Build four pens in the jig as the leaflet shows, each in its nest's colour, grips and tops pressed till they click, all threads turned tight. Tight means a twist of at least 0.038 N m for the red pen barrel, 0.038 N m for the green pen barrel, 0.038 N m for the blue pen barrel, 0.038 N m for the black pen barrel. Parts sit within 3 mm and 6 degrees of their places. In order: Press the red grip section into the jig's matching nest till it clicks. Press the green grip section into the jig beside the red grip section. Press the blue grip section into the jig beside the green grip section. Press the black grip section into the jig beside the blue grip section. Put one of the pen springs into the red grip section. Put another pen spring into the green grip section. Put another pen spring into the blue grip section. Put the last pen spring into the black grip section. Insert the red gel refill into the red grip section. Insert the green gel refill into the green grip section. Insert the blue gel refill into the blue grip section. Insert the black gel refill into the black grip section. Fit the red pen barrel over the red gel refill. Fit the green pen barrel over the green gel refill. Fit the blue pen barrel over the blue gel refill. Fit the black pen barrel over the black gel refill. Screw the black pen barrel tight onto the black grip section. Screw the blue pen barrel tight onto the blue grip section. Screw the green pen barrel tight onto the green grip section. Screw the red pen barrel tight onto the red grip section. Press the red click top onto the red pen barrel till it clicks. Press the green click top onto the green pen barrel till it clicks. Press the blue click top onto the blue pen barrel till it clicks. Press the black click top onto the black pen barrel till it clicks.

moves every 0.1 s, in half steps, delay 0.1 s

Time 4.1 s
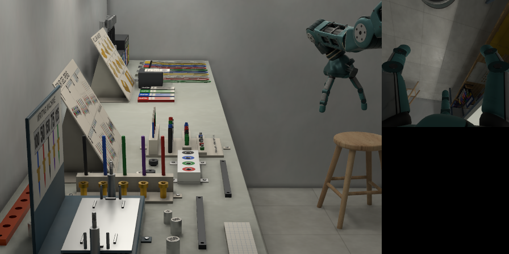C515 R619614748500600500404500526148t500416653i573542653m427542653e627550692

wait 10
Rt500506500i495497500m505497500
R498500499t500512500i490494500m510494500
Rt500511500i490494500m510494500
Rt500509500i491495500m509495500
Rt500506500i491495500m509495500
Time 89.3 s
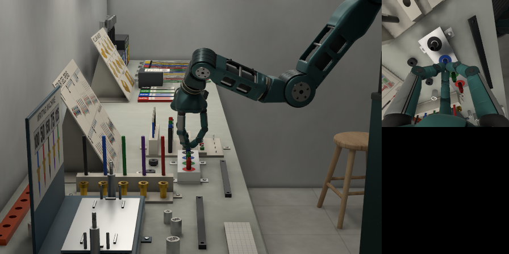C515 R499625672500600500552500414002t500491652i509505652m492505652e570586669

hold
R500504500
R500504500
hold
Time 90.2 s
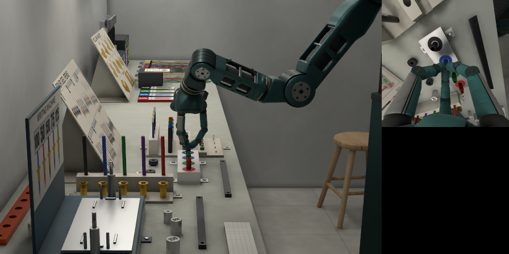C515 R499626672500600500552500414002t500491652i509505652m492505652e570586669

R499496498
R497498495
R497502495
hold
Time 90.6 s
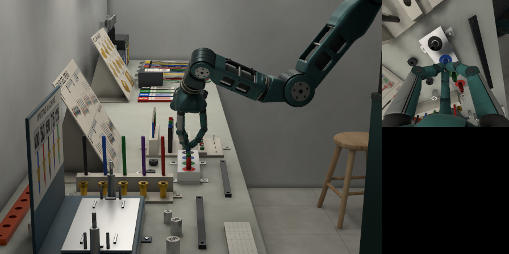C515 R498625672500600500552500414002t500491652i509505652m492504652e570585669

R499504498
hold
R500504500
R500504500
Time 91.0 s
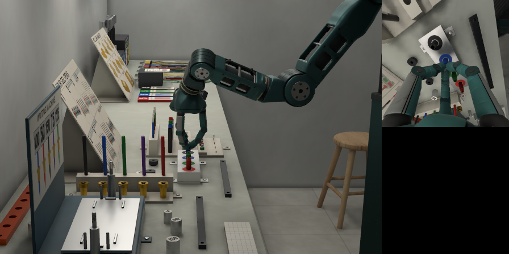C515 R498625671500600500552500414002t500491652i509505652m493504652e570585668

hold
hold
hold
hold
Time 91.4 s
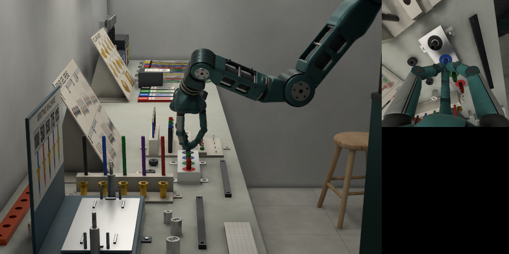C515 R498626671500600500552500414002t500491652i509505652m493504652e570585668

R499500498
R500496500
R499496502
R498500506
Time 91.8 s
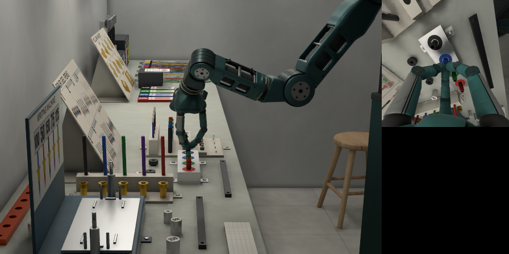C515 R498625671500600500552500414002t500491652i509505652m493504652e570585668

hold
R499504502
hold
R498506499
